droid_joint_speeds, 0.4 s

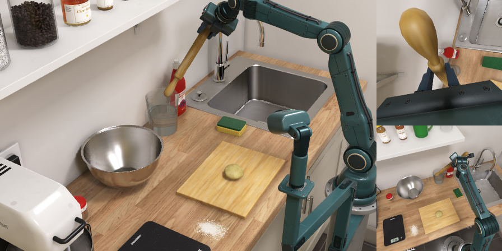R joints 1 17 71 19 47 -130, 587 -79 384, 67 -24 -70, -72 -42 -55, 29. Camera -268 1358 1097, 46 -70 -54, -85 -53 -2

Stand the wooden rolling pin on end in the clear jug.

[-0.06, 0.05, 0.15, 0.13, -0.52, -0.14, 1.00]
